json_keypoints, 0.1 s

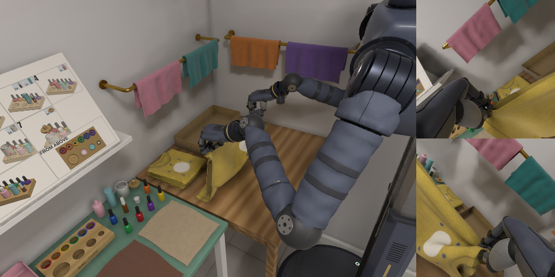R 474 -209 210, 27 -5 -96, 96 10 26, 0, tips 16 33 123, 21 47 125, 4 44 124, -13 47 121, -28 49 109. L 515 117 254, 35 -4 -94, -93 12 -35, 0, tips 14 -40 123, 22 -50 126, 4 -48 126, -12 -47 122, -27 -49 110. Base. Camera 123 816 858, 40 -71 -58, -89 -44 -8
{"right": {"points": [442.1, -203.2, 325.6, 464.6, -209.8, 207.5, 483.8, -207.8, 212.7], "thumb": [16.0, 33.0, 123.1], "index": [21.4, 47.1, 124.6], "middle": [4.3, 43.8, 123.9], "ring": [-12.7, 47.4, 121.2], "little": [-27.6, 49.1, 108.9]}, "left": {"points": [473.3, 122.5, 366.0, 506.2, 118.4, 250.3, 524.7, 115.9, 257.4], "thumb": [14.2, -40.1, 123.4], "index": [22.1, -49.9, 125.6], "middle": [4.4, -47.8, 125.7], "ring": [-12.5, -46.9, 122.0], "little": [-27.2, -48.9, 109.7]}, "base": [0.0, 0.0, 0.000]}

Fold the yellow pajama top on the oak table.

{"right": {"points": [429.0, -202.0, 313.5, 451.4, -208.6, 195.4, 470.6, -206.6, 200.6], "thumb": [20.9, 70.8, 103.2], "index": [17.6, 24.6, 112.1], "middle": [5.3, 35.4, 118.8], "little": [-27.2, 49.1, 108.7]}, "left": {"points": [460.8, 124.8, 355.2, 492.7, 120.6, 239.2, 511.3, 118.1, 246.1], "thumb": [21.5, -78.5, 100.1], "index": [17.5, -24.0, 111.6], "middle": [4.9, -35.5, 117.9], "little": [-27.6, -49.3, 109.6]}}
